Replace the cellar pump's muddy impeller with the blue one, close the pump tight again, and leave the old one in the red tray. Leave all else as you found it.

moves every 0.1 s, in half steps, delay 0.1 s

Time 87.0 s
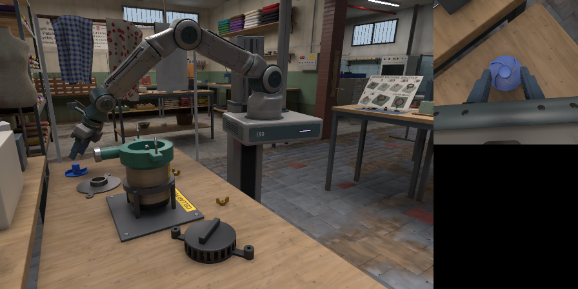C515 R374574476448585504508500600044e472470494

R490538500
R494526501
R494516501
R497510500
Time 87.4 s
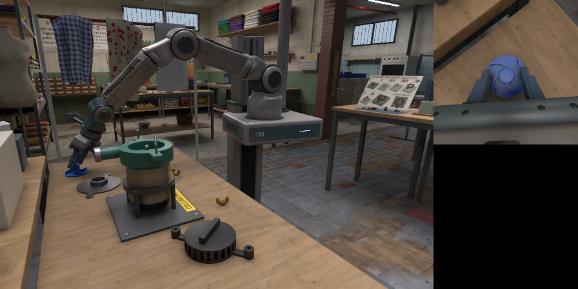C515 R372582475448585504508500600044e469478493

hold
hold
R500498500500500500460
R500500500500500500460
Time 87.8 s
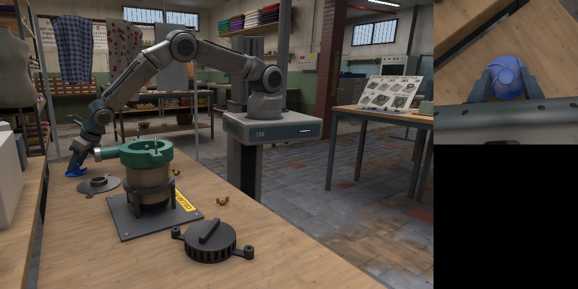C515 R371583475448585504508500600044e469479493

R500500500500500500470
hold
R501498498
R500486500
R500472500
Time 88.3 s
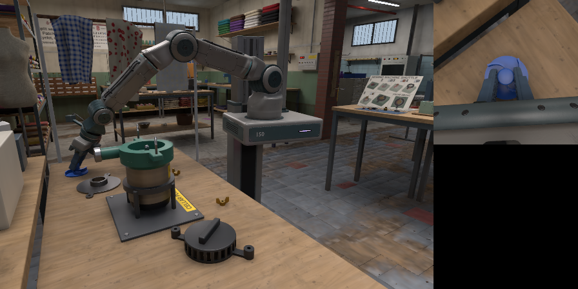C515 R371583475448585504508500600024e469479493

R500464500
R502468501
R502480501
R500490500
